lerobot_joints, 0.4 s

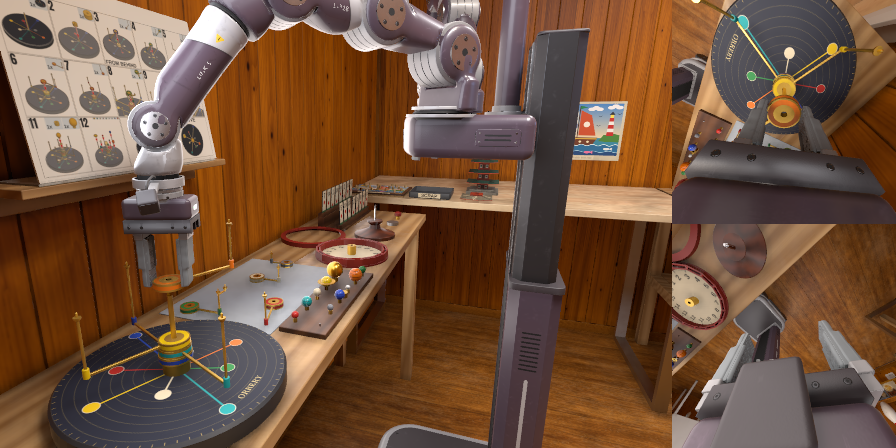R joints 66 14 33 118 0 15 -37, 177 -446 297, 0 0 -100, -47 -88 0, 94. L joints 47 71 0 70 0 38 -114, 409 561 192, 0 1 -100, 92 38 0, 44. Torso joints 933. Base. Camera -37 1040 426, 33 -91 -24, -94 -34 0
{"right_j1.pos": 65.7, "right_j2.pos": 13.8, "right_j3.pos": 33.2, "right_j4.pos": 117.7, "right_j5.pos": 0.0, "right_j6.pos": 15.3, "right_j7.pos": -37.5, "right_grip.pos": 100, "left_j1.pos": 46.8, "left_j2.pos": 71.3, "left_j3.pos": -0.4, "left_j4.pos": 70.4, "left_j5.pos": -0.4, "left_j6.pos": 38.3, "left_j7.pos": -114.2, "left_grip.pos": 47, "t1.pos": 932.7, "forward.pos": 0.0, "left.pos": 0.0, "turn_left.pos": 0.0}

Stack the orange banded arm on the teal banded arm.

{"right_j1.pos": 65.7, "right_j2.pos": 13.8, "right_j3.pos": 33.2, "right_j4.pos": 117.7, "right_j5.pos": 0.0, "right_j6.pos": 15.3, "right_j7.pos": -37.5, "right_grip.pos": 100, "left_j1.pos": 46.8, "left_j2.pos": 74.6, "left_j3.pos": 0.0, "left_j4.pos": 67.9, "left_j5.pos": -0.4, "left_j6.pos": 37.1, "left_j7.pos": -114.4, "left_grip.pos": 36, "t1.pos": 932.7, "forward.pos": -0.1, "left.pos": 0.0, "turn_left.pos": 0.0}
